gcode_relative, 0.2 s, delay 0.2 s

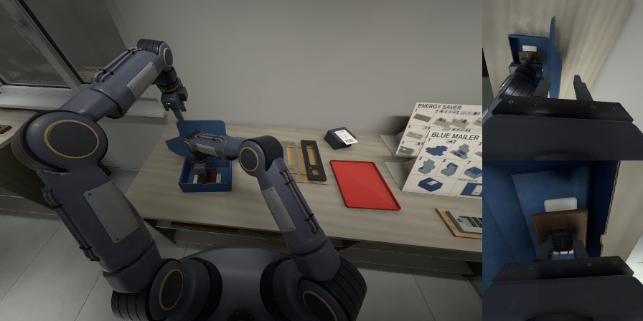R 506 177 863, 0 0 -100, -100 -3 0, 35. L 597 234 1145, 23 1 -97, 97 3 23, 44. Base. Head 0 50. Camera 51 2 1514, 64 0 -77, 0 -100 0

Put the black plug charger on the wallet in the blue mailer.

T1 G91 G1 X0.0 Y-0.5 Z-0.1 A0.0 B0.0 C0.0 S0.0
T2 G91 G1 X0.0 Y-0.4 Z0.6
